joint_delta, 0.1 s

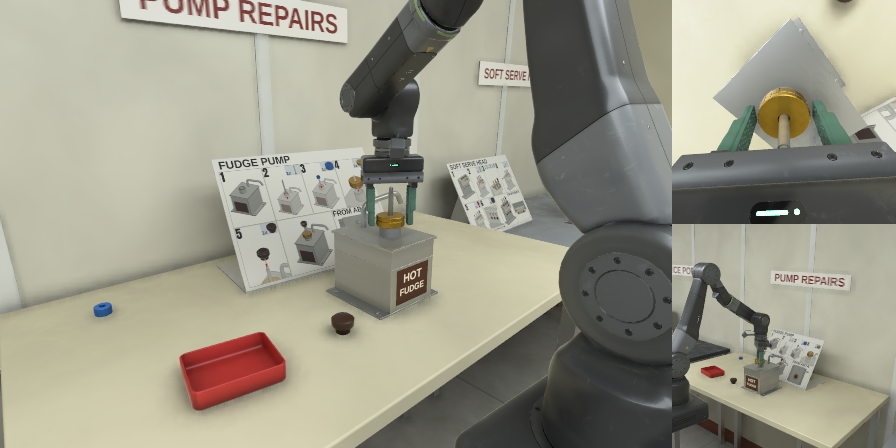R joints 3 30 91 0 59 28, 512 -88 164, 0 0 -100, 51 86 0, 63. Torso joints 501. Base. Camera -54 421 373, 80 -54 -28, -56 -83 -1

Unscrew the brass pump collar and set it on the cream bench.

R499500499500502551500 B500500500
